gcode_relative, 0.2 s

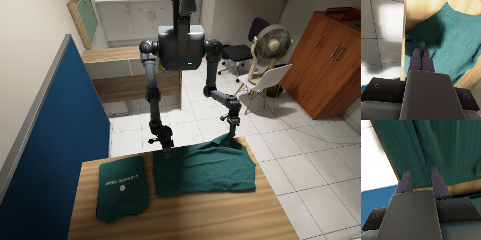R 667 -147 863, 1 0 -100, 99 11 1, 41. L 540 322 862, 40 4 -91, 91 10 41, 6. Base. Camera 1256 -118 1838, -66 6 -75, 9 100 1

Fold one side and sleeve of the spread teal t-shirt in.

T2 G91 G1 X-13.9 Y-1.0 Z-0.4 A0.5 B-5.0 C0.0 S6.1
